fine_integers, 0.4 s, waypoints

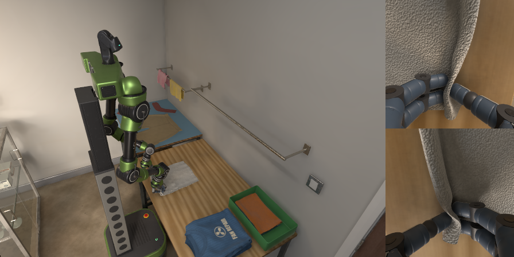R 222 -116 19, 20 8 -98, 98 0 20, 1, tips 0 -6 139, 12 11 142, -12 12 143. L 221 96 19, 19 -9 -98, -98 0 -20, 1, tips 0 8 139, 12 -10 142, -12 -12 143. Base. Camera -169 -1261 1349, 42 73 -54, 87 -48 3
22169,-11631,1915,21480,21572,3080,56,0,-627,13879,1151,1100,14233,-1151,1178,14280,22093,9569,1912,-21452,21696,-3121,142,0,754,13893,1152,-1031,14198,-1152,-1165,14251,0,0,0

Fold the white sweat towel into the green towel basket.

22613,-11626,2017,20409,20621,4740,28,0,1167,12995,1151,-745,13521,-1151,-656,13620,22516,9503,2001,-20420,20787,-4734,0,0,-1163,12910,1151,716,13528,-1152,691,13572,4,0,1
